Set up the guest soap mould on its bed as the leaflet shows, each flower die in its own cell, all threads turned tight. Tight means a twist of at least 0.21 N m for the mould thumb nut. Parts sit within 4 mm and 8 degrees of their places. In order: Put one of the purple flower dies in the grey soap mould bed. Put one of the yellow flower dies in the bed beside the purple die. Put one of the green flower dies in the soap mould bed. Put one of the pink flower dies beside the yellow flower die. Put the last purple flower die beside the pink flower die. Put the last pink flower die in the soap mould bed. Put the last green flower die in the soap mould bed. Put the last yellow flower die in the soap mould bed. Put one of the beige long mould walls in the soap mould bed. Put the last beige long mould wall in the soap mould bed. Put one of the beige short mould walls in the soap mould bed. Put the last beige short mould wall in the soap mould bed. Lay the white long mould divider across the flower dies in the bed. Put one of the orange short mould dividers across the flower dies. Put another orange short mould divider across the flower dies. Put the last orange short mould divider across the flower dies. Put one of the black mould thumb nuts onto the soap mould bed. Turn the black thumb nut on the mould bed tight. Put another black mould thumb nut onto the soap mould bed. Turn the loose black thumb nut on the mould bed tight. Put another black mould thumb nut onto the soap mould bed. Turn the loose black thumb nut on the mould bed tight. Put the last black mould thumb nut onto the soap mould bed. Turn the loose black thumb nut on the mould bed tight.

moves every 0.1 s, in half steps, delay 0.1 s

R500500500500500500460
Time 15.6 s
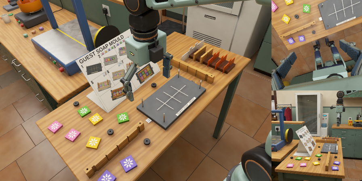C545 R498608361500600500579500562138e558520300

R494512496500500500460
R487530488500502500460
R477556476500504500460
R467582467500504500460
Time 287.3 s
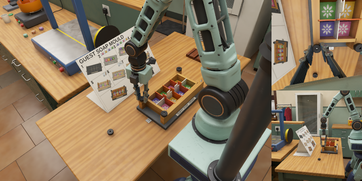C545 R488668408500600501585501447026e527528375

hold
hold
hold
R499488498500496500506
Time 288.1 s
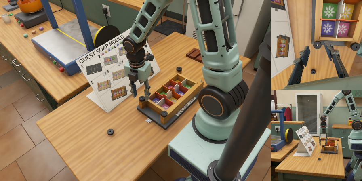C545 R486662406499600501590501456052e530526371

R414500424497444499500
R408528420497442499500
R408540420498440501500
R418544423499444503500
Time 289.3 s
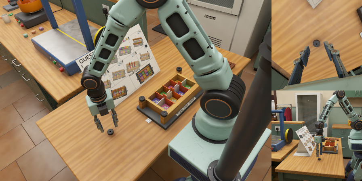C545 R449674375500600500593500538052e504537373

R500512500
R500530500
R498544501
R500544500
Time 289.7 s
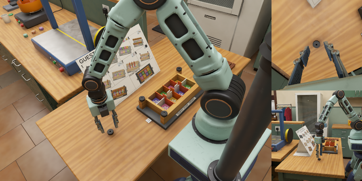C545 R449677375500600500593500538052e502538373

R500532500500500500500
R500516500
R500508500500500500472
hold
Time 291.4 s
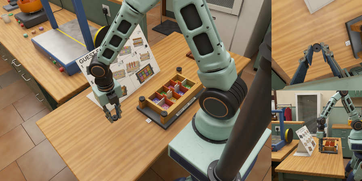C545 R460664382499600501580500560028e515531373

R605470563499446498500
R606484565499446498500
R607492564499446498500
R610496565501446497500
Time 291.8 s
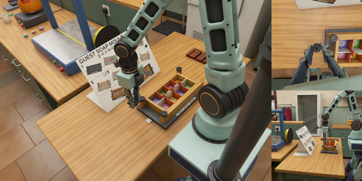C545 R483659395499600500549501587028e534524369

R607496564501448497500
R609496563501446497500
R611496563501446497500
R611496561501448497500
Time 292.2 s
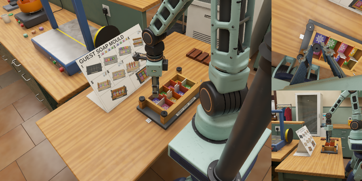C545 R508658408499600500511500599028e544522364

R611494561501448497500
R614496559501446497500
R614496557501446497500
R615498555501446497500
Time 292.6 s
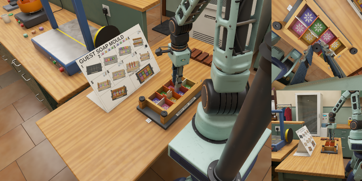C545 R532657420499600500472500596028e549522364

R617500554501446497500
R606508547501452497500
R592520539501458497500
R561530527501470497500
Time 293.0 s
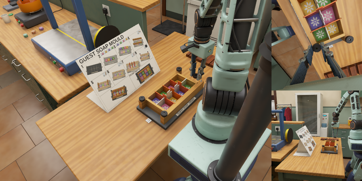C545 R554657429500600500441500581028e555523370

R531530515501484497500
R511520507
hold
R498500501500500500500
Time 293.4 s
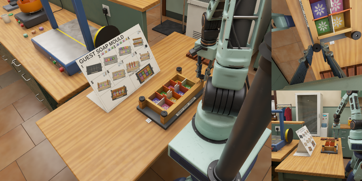C545 R563663433501600500430500572028e559525377

hold
R500500500
R500506500499500503500
R498510501
R497510503499500504500
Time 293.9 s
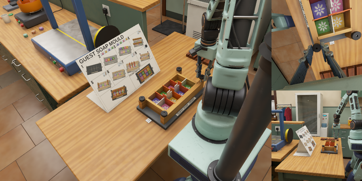C545 R563663432500600500430500572028e559525378

R499510503499500503500
R500512500
R500512500e510504509
R499510498
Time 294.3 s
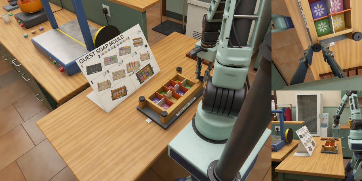C545 R562665433498600499430500572028e560527380

hold
R498502501
hold
hold
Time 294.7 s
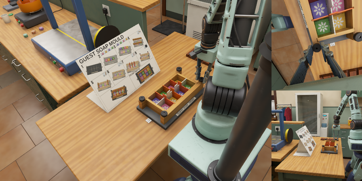C545 R563667433499600499430500572028e562527381

R500500500500550500500
R500502500497600499500
R500502500497614499500
R500502500497616499500
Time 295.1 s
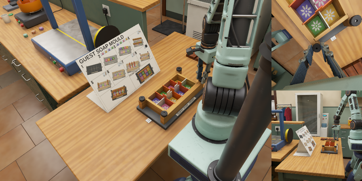C545 R562667433498600499461500592028e560527382

R500502500497618499500
R500502500497618497500
R500502500497618497500
R500502500497618499500
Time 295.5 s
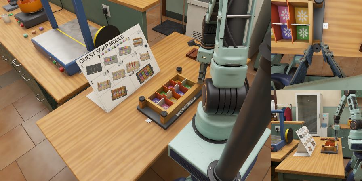C545 R562667433499600500558501582028e555527382

R502500499497616499500
R502500499497618499500
R502500499497616499500
R502500499497618499500
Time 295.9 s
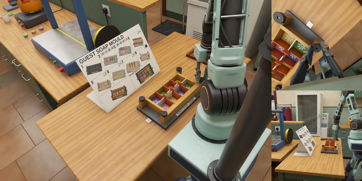C545 R562667433498600500600502506028e551527383

R502500499497618497500
R502500499497618497500
R502500499499618496500
R502500499499616496500e480502503
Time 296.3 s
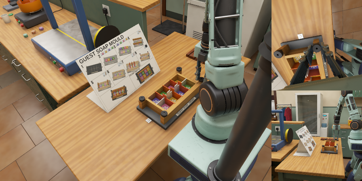C545 R562667433497600499575501434028e546528384

R502500499497616497500
R502500499497620497500
R502500499497618497500
R502500499497618499500
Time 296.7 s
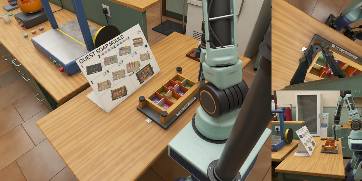C545 R562667433498600500484499401027e541528385

R502500499499618498500
R502500499497600497510
R502500499497518499500
R502500499500430500500
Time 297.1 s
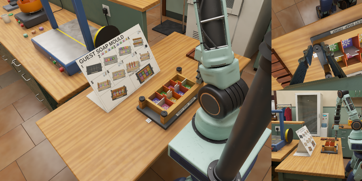C545 R562667433498600499421498438034e534530386

R502500499501390502500
R500500500501380502500
R498500501501382502500
R497500499501382502500
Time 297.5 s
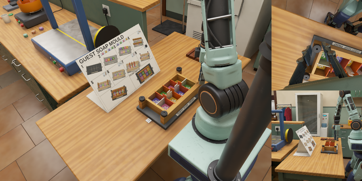C545 R562667433499600499491499400038e540529385

R500500500501384504500
R500500500501382504500
R500500500501382502500
R498500501501380502500
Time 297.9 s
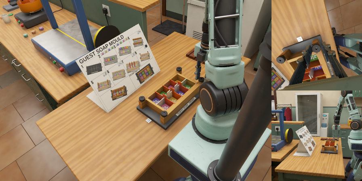C545 R562667433498600499572501431038e546528384

R498500501501382502500
R500500500501382504500
R500500500501384504500
R500500500503382501500
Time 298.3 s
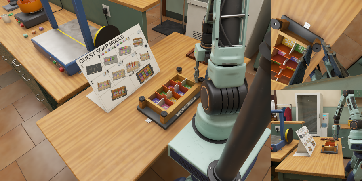C545 R562667433498600499600502502038e551527384

R500500500503384501500
R500500500501382502500
R501500502501382502500
R498500501501382504500
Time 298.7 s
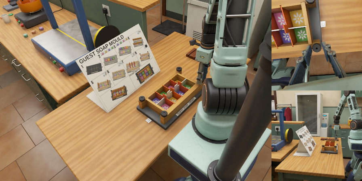C545 R562667433499600499552502586038e555527383

R497500499503382503500
R500500500503384501500
R500500500503384501500
R500500500501398502486
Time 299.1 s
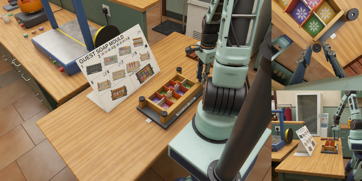C545 R562667433499600499465500594038e559527382

R500500500500484500500
R500500500500572500500
R500500500499610498500
R500500500497618499500
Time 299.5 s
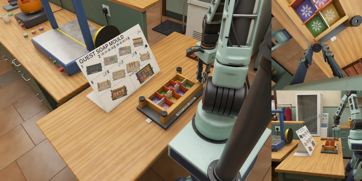C545 R562667433498600500471500596028e560527382

R500500500497620499500
R500500500497616499500
R500500500497616499500
R500500500496618499500
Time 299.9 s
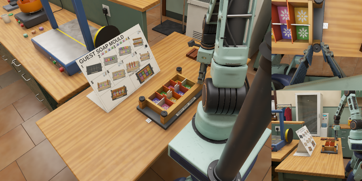C545 R562667433498600500557501582028e556527382

R502500499496618499500
R502500499497616499500
R501500497497618499500
R502500499497620499500
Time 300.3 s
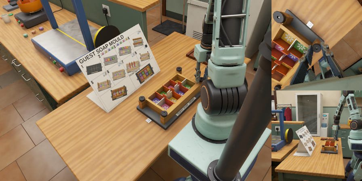C545 R562667433498600500598502518028e551527383

R502500499497616497500
R502500499497616497500
R502500499497618497500
R502500499497618497500
